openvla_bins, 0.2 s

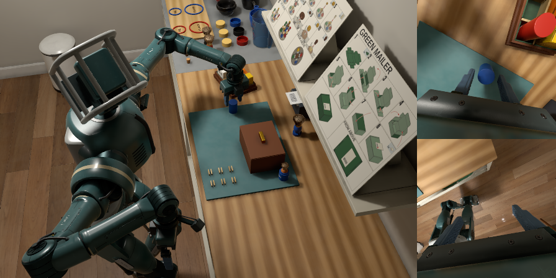R -101 291 1276, 4 69 73, -4 73 -68, 110. L 104 -162 1970, -1 60 80, 90 -35 27, 52. Base. Camera 2242, -4 -69 -73

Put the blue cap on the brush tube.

128 128 128 128 128 128 255 129 134 134 128 128 128 120 128 128 128
